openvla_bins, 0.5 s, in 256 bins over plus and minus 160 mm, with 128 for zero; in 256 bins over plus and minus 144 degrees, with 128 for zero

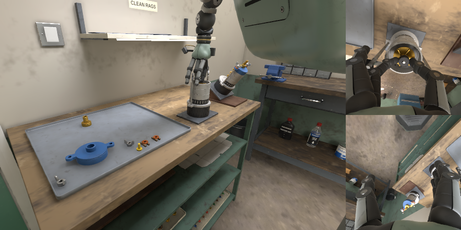R 394 -257 551, -2 92 40, -100 -1 -2, 126, tips 0 -75 145, 23 74 147, 0 74 147, -23 74 147. L 123 -163 772, -3 92 40, 57 -31 76, 22, tips 0 21 144, 23 -78 145, 0 -18 146, -23 -79 145. Base. Camera 343, 2 -92 -40

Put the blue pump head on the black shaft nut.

128 128 128 128 128 128 255 128 128 128 128 128 128 128 128 128 128 128 128 129 124 126 128 128 128 57 128 131 128 128 116 122 128 124 128 128 116 122 128 128 128
